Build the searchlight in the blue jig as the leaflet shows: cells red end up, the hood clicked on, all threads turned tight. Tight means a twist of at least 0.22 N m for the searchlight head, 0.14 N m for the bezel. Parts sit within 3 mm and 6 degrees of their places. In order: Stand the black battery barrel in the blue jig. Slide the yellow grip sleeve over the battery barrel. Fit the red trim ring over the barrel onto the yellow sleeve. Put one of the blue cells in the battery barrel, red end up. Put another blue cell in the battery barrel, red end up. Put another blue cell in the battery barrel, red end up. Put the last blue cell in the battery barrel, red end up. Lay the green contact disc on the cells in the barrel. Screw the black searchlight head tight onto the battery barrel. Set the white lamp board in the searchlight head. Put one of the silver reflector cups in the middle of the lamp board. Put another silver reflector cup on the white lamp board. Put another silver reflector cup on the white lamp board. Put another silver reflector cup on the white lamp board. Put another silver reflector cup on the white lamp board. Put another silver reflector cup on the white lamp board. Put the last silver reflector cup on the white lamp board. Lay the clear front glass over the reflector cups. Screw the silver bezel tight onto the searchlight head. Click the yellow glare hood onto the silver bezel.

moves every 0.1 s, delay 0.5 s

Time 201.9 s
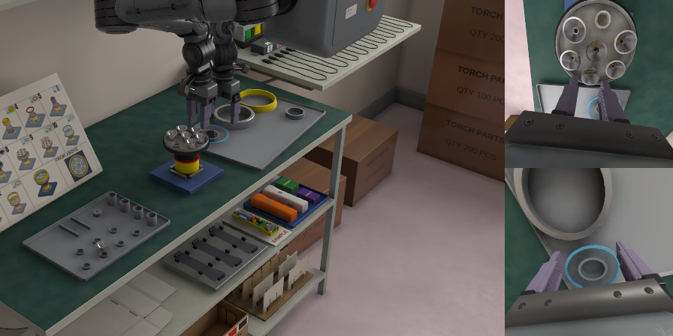C532 R489769757500600499580499440084e532647789 L473744702500600500419500559034e429646651

L477507452e500491445
L477506453
L477507453
L477509453
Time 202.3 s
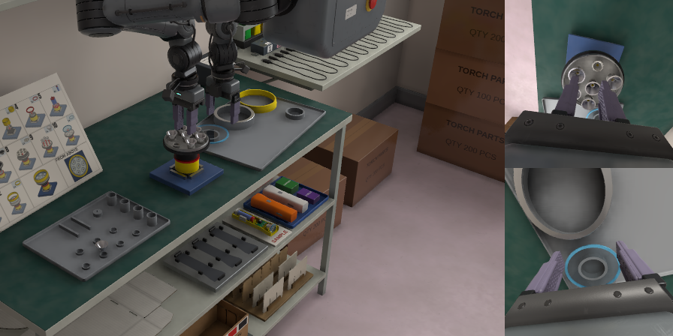C532 R489769757500600499580499440084e532647789 L463742681500600500419500558036e422641626

L477509453
L477510453
L477511454e519490458
L477512454
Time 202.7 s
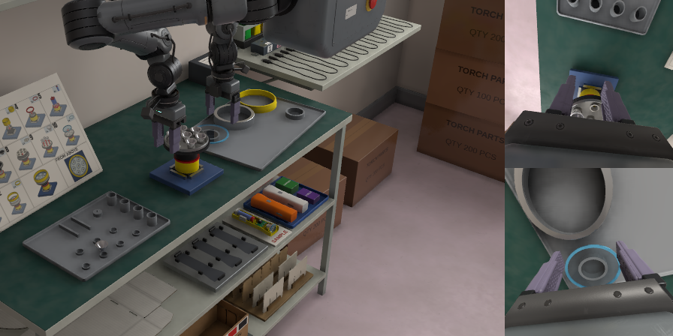C532 R489769757500600499580499440084e532647789 L453745663500600500419500558043e422639607

L477512455
L478514454
L478516455
L478517456
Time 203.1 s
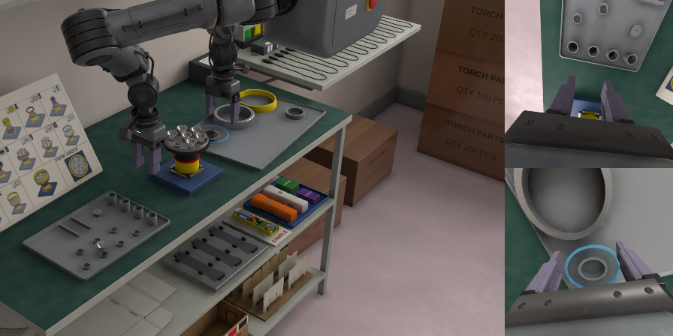C532 R489769757500600499580499440084e532647789 L443749643500600500419500558043e429636583

L479521457
L481525460
L486526472
L491523485e498512505
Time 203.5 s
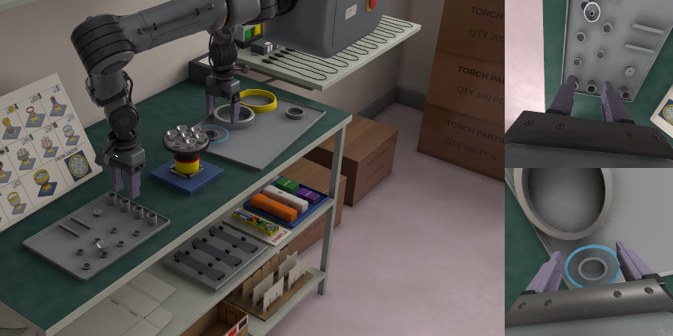C532 R489769757500600499580499440084e532647789 L432754623500600500419500558043e438633569

L496514494
hold
hold
hold
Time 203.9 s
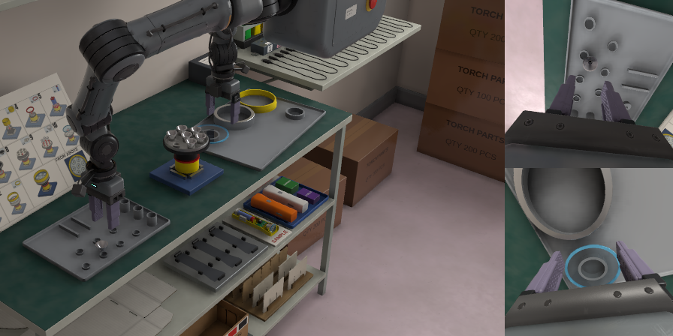C532 R489769757500600499580499440084e532647789 L423764604500600500419500558043e442634563

L499508501500501500496
L498515501
L499516502
L500513500
